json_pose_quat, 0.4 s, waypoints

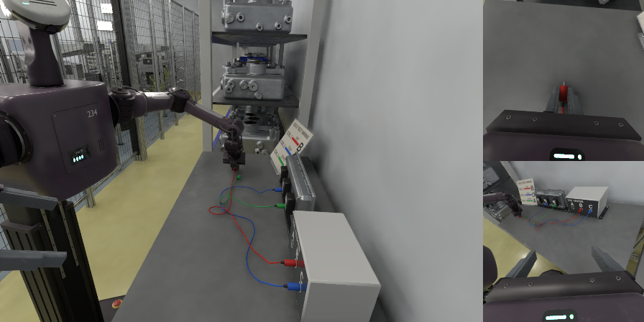R 333 -302 1174, 46 69 -56, 73 -65 -21, 110. L 390 653 856, -8 57 -82, 99 13 0, 15. Base. Camera 677 -549 1433, -19 90 -40, 97 22 3
{"right": {"position": [0.333, -0.302, 1.174], "rotation": [0.273, -0.826, -0.315, -0.380], "gripper": 0.110}, "left": {"position": [0.390, 0.653, 0.856], "rotation": [0.226, -0.630, -0.717, -0.196], "gripper": 0.015}, "base": [0.000, 0.000, 0.000]}

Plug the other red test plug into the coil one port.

{"left": {"position": [0.413, 0.628, 0.919], "rotation": [0.173, -0.695, -0.659, -0.230], "gripper": 0.000}}
